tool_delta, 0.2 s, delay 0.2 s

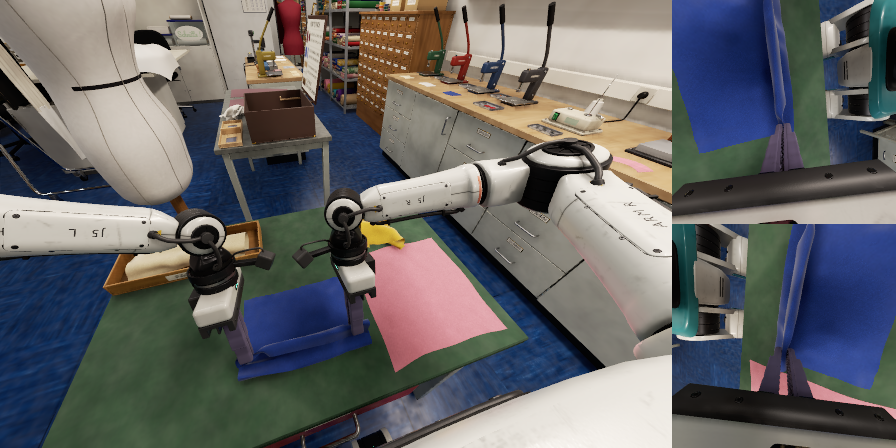R 41 478 201, 11 94 -34, -27 35 90, 11. L -174 475 144, 11 93 -35, 27 -37 -89, 2. Base. Head -17 43. Camera 1298, 0 68 73, 100 0 0

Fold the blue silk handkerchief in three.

R499514509507500500495 L500481514494500500498 B500500500
